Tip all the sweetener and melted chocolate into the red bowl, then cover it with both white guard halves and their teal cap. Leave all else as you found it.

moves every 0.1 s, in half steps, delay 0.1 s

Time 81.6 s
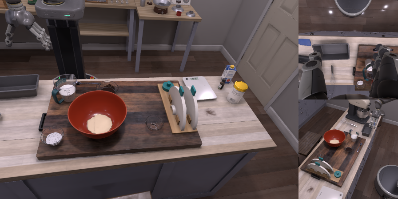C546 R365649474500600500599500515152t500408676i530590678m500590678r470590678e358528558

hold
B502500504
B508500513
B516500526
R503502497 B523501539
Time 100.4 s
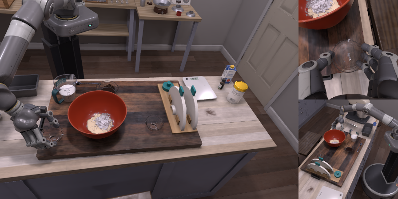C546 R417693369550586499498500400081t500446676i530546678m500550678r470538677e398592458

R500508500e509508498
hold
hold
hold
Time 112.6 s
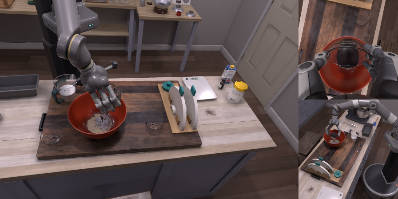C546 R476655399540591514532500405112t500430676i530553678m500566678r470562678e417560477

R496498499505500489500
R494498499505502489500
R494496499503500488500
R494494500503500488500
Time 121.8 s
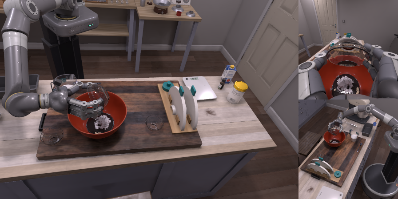C546 R463653394594508532532500405112t500430676i530553679m500566678r470562678e380599457

hold
hold
hold
R503496503499500506500
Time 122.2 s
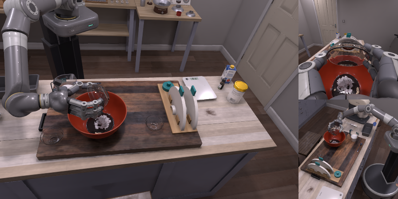C546 R463653394594508532532500405112t500430676i530553679m500566678r470562678e380599457

R509494504495500513500
R516490508492498525500
R522490510489498536500
R528484511484498547500
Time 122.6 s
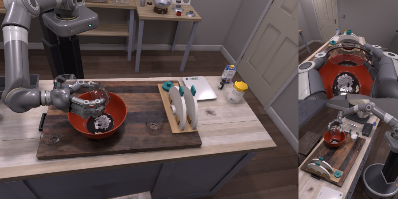C546 R465652395592523532532501405112t500430676i530553679m500566678r470562678e385587459

R530484512482500555500
R530482512479500557500
R531482510479500557500
R527484509481500557500
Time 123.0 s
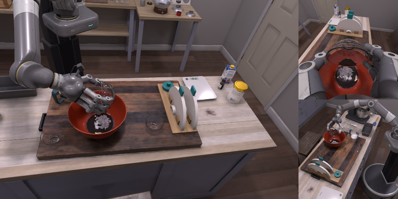C546 R471650397575561526532500405112t500430676i530553679m500566678r470562678e400567469

R521486514481498557500
R510488527482496553500
R497490545482494547500
R479494565484490539500
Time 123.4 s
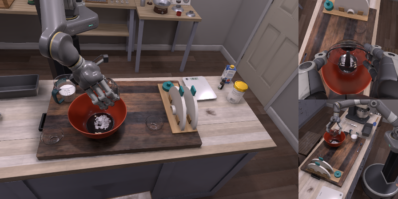C546 R474648402544589516533500406112t500430676i530553679m500566678r470562678e414554482

R467498582487488536500
R460504593487486534500
R460510599487484534500
R459516603487484536500
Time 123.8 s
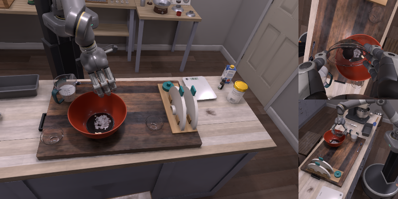C546 R466648419518598507542499409112t500430676i530553679m500566678r470562678e418539500

R460518601485482535500
R462522600482480539500
R467528597479480540500
R475536589475480541500
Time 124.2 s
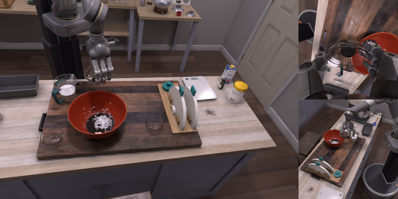C546 R457653441492599494554499416112t500430676i530553678m500566678r470562678e420530518

R484540579473478541500
R500550558475474535500
R513562538478470530500
R530574514487468519500
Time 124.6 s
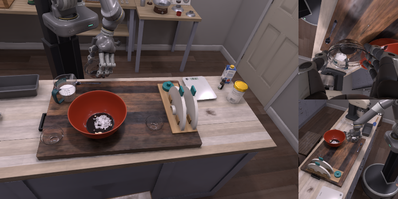C546 R455662455470591470568498427112t500430676i530553678m500566678r470562678e429531527

R543580492493468511500
R545580478497472505500
R542576473500478502500
R531566477500486500500
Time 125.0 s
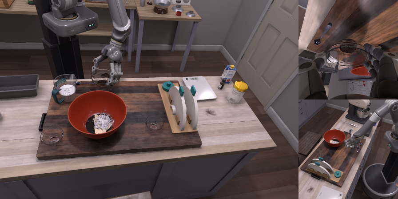C546 R463679452471587459582500443112t500430676i530553678m500566678r470562678e445541523

R518554484500492500500
R508540494500494498500
R502526499
R500514500
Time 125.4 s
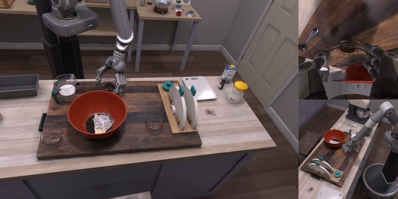C546 R467690450474587458586500448112t500430676i530553678m500566678r470562678e451548520

R500506500
hold
hold
hold
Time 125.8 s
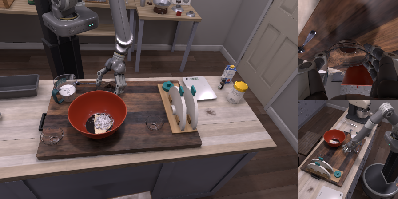C546 R467692449474587458586500448112t500430676i530553678m500566678r470562678e452548520

hold
R500500500t500519501i500497499m500485500r500491500
Rt500511503i500505501m500491502r500501502
Rt500494503i500513502m500499503r500525499
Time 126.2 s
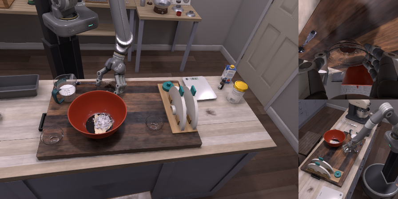C546 R467692449474587458586500448112t500431676i530553678m500566678r470563678e452548520

Rt500480500i500529501m500516502r500544490
Rt500477499i500530499m500520500r500549484
Ri500520499m500516499r500538481
Rt500493499i500510498m500509498r500520486
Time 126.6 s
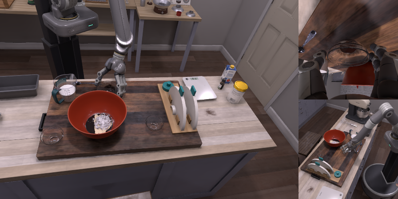C546 R467692449474587458586500448148t500412677i530583680m500584680r470611668e452548520

Rt500497499i500505499m500505499
Rr500505496
R500498500r500503497
R500492500r500503497
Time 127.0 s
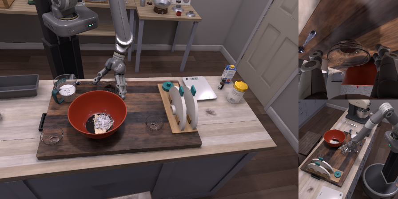C546 R467692449474587458586500448152t500408676i530590678m500590678r470620661e451548520

R500482500r500505496
R502468499r500505496
R507456498503502497500
R520446493507504489500r500504497
